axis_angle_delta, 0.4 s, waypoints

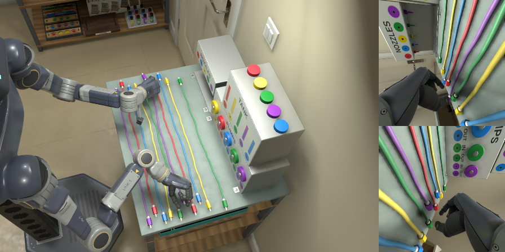R 508 -280 892, -5 -76 -64, 100 -7 0, 8, tips 15 31 124, 16 64 126, 6 44 74, -10 40 66, -21 39 60. L 516 273 894, -3 77 -64, -100 -4 0, 12, tips 16 -28 125, 15 -66 126, 6 -44 74, -10 -40 66, -21 -39 60. Base. Camera 331 -653 2194, 20 46 -87, 95 -30 6

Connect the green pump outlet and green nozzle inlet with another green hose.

right position: 9.4 -0.6 1.0; rotation: -0.08 0.05 -1.00 1.3; thumb: 0.0 0.0 0.0; index: 0.0 -0.1 0.0; middle: -0.1 0.0 -0.1; ring: 0.0 0.0 0.0; little: 0.0 0.0 0.0
left position: 9.0 -1.0 1.0; rotation: -0.18 0.86 0.48 0.1; gripper: 0.4; thumb: -0.1 -0.4 0.0; index: 0.1 0.5 0.0; middle: 0.0 0.0 0.0; little: 0.0 0.0 -0.1
base: 0.0 0.0 0.0
